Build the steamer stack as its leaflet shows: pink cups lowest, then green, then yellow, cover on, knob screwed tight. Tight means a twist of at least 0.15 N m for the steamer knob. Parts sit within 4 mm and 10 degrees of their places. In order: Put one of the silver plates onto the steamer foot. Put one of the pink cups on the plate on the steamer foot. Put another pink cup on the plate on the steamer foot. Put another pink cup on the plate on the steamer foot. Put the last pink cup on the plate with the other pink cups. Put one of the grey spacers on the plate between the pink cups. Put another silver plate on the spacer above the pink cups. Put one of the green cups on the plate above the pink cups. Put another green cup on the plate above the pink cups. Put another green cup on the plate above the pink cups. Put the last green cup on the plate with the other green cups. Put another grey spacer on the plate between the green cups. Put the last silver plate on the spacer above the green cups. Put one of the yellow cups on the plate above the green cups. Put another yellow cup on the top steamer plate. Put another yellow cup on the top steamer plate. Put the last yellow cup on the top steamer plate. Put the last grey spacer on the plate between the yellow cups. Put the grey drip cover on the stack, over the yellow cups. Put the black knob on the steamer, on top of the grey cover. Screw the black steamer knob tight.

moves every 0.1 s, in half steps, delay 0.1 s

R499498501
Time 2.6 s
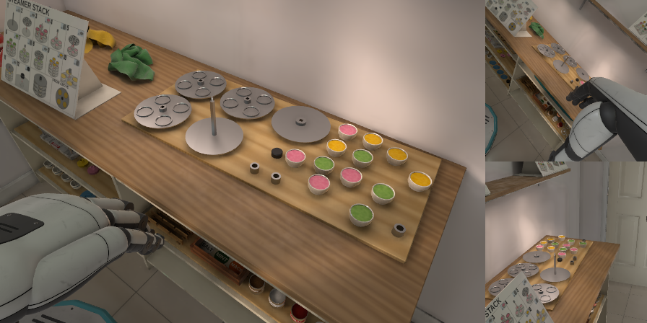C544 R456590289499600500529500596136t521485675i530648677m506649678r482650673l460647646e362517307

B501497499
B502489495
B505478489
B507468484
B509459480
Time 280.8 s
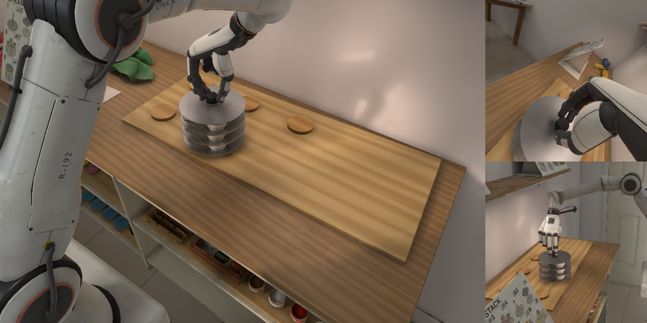C544 R478623440500600499412500547025t521542677i534588679m509589679r486557593l469556584e457533345

R499498497503532499500t501506498i499497498m500498498r500500498l501500499
R502498496503548499500t502513496i499495497m500496497r500500496l501501496
R500498496503562499500t502515496i499493498m500494497r500500496
R499496497503576499500r500500496l501501496
R497496496503578499500r500500496l501501497
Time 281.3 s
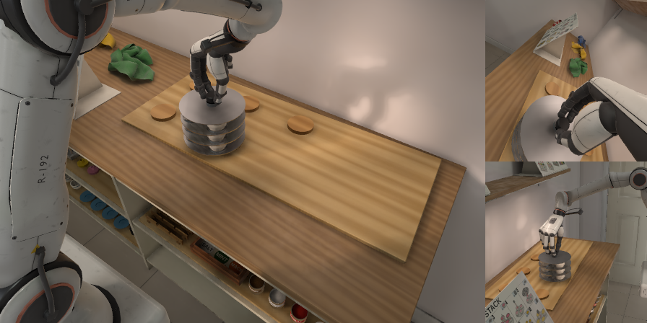C544 R479623440499600499446501584023t521544676i534587678m509588677r486557589l470557580e450524333

R497496496503568499500i498493498m499494498r500501496l501501497
R497496496501560498500r500501496l500501497
R499496497502554496500
R499498497502550496500r500501496l500501497
R497498496501544498500
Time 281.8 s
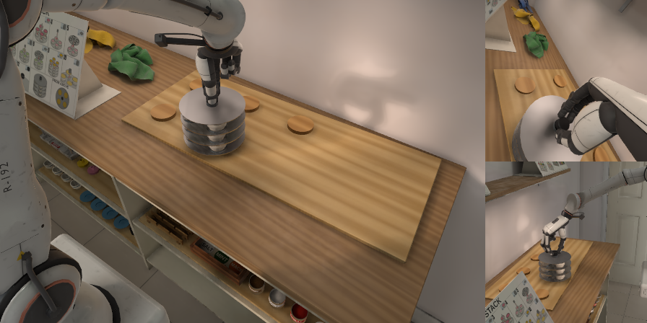C544 R478624440499600499501501600022t521544676i534587678m508588677r486558583l469558575e441518322

R499498497501538498500r499501497l500501497
R499498497499534497500
R499498497499534497500r499502498
R499498497501534498500
R499498497499534497500
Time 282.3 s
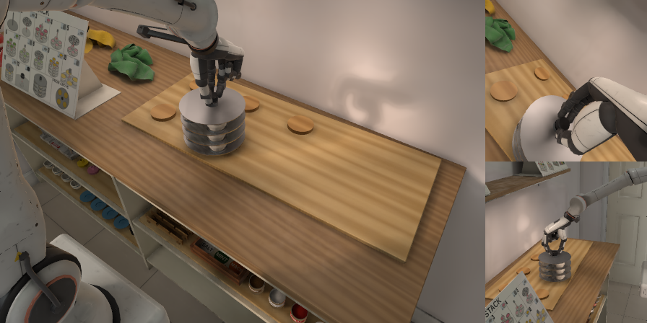C544 R478624440499600500535501594022t521544676i534587678m508588677r485560580l469559572e437517319

R499498497499536497500
R499498497499538497500
R499496497499538497500
R499496497499536497500
R499498497499536497500
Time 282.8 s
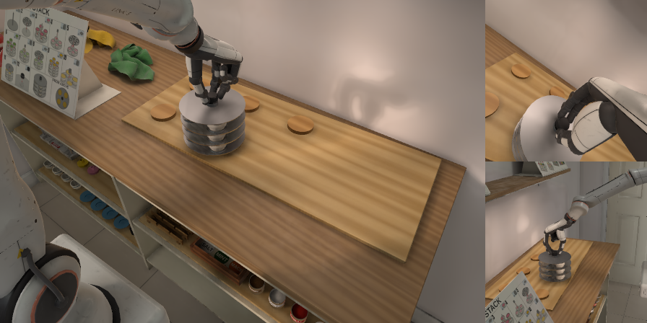C544 R478624440499600500565501576022t521544676i534588678m508588677r485560580l469559572e435517320

R499498497498550499500
R501496498500568500500
R501496498498580499500
R501496498498588499500
R501496498498594499500i498491497r500501499
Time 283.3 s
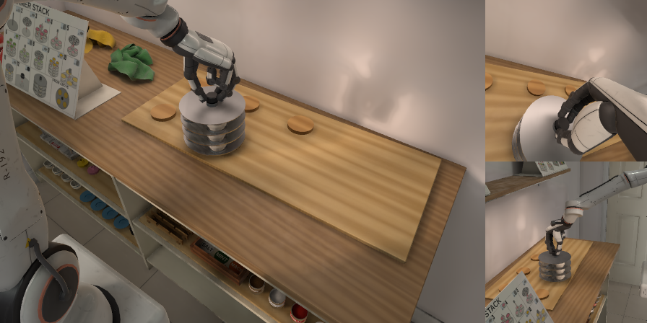C544 R478624440499600501596501529022t521544676i534588678m508588677r485560580l469559572e434519328

R501496498498594499500
R498498499496594500500
R499496497497594501500
R499498497497594501500
R501498498496586503500
